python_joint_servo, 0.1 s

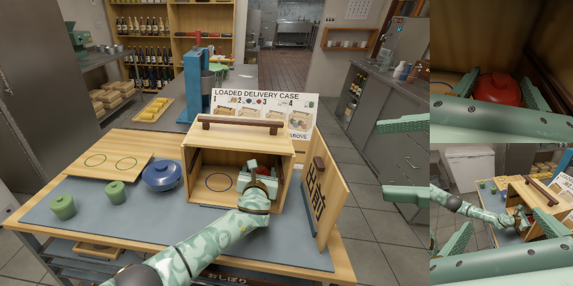R joints 47 52 -1 129 -102 90 -52, 420 -185 1202, 35 85 -40, 93 -27 25, 110. L joints 50 -11 -47 55 -35 -45 -95, 706 -52 922, 98 -11 -19, -12 -99 0, 75. Torso joints 314. Base. Head 9 33. Camera 164 13 1370, 83 13 -55, 15 -99 0
right.servo_j([0.816, 0.913, -0.023, 2.244, -1.783, 1.566, -0.902])
right.gripper.move(0.110)
left.servo_j([0.867, -0.185, -0.817, 0.957, -0.619, -0.793, -1.658])
left.gripper.move(0.075)
torso.move(0.314)
base.move(0.000, 0.000, 0.000)
head.move(0.150, 0.579)

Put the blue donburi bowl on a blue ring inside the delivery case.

left.servo_j([0.742, -0.138, -0.820, 1.199, -0.556, -0.904, -1.747])
head.move(0.149, 0.581)
